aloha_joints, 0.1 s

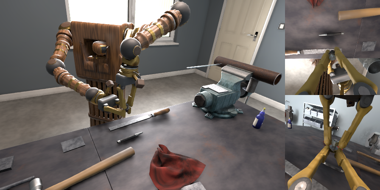R joints 62 -12 87 61 104 -15 -41, 485 326 99, 40 92 2, 92 -40 2, 15. L joints 135 46 32 100 -63 -61 -86, 485 331 135, 6 -3 -100, 88 -47 7, 17. Torso joints 345. Camera 1008 524 457, -87 -22 -45, -27 96 6
[2.357, 0.805, 0.553, 1.738, -1.098, -1.067, -1.503, 0.17, 1.088, -0.211, 1.511, 1.068, 1.820, -0.269, -0.716, 0.15, 0.345]

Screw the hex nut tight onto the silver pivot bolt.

[2.315, 0.854, 0.635, 1.745, -1.164, -1.117, -2.153, 0.15, 1.085, -0.207, 1.511, 1.070, 1.812, -0.271, -0.708, 0.00, 0.345]
